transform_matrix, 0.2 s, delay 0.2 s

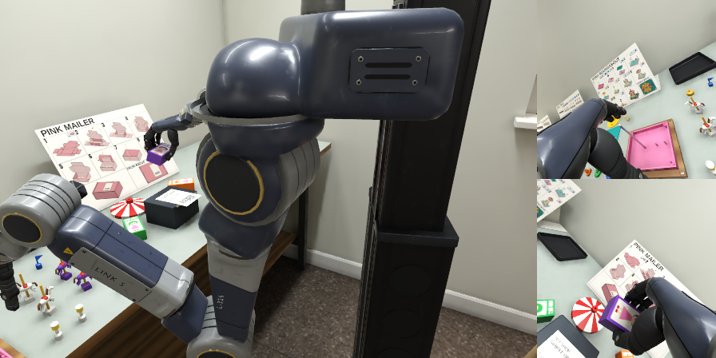R 525 -375 974, 33 0 -94, 94 1 33, 41, tips 15 19 124, 21 75 125, 4 75 125, -12 75 121, -28 74 109. L 525 221 971, 33 0 -94, -94 0 -33, 96, tips 15 12 123, 21 -104 125, 4 -106 125, -13 -107 122, -28 -104 102. Base. Camera 15 544 1324, 17 -90 -41, -98 -18 -2
right matrix: -0.004 0.942 0.334 0.525 1.000 0.006 -0.002 -0.375 -0.004 0.334 -0.942 0.974; gripper: 0.041; thumb: 0.015 0.019 0.124; index: 0.021 0.075 0.125; middle: 0.004 0.075 0.125; ring: -0.012 0.075 0.121; little: -0.028 0.074 0.109
left matrix: -0.001 -0.942 0.335 0.525 -1.000 -0.001 -0.003 0.221 0.004 -0.335 -0.942 0.971; gripper: 0.096; thumb: 0.015 0.012 0.123; index: 0.021 -0.104 0.125; middle: 0.004 -0.106 0.125; ring: -0.013 -0.107 0.122; little: -0.028 -0.104 0.102
base: 0.000 0.000 0.000

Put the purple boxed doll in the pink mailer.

right matrix: -0.004 0.941 0.339 0.521 1.000 0.003 0.001 -0.380 0.000 0.339 -0.941 0.975; gripper: 0.026; thumb: 0.015 0.036 0.120; index: 0.021 0.065 0.123; middle: 0.004 0.070 0.124; ring: -0.012 0.073 0.121
left matrix: 0.000 -0.941 0.339 0.521 -1.000 0.001 0.000 0.217 -0.001 -0.339 -0.941 0.974; thumb: 0.015 0.013 0.123; index: 0.021 -0.106 0.124; ring: -0.013 -0.107 0.121
base: -0.056 -0.069 0.007
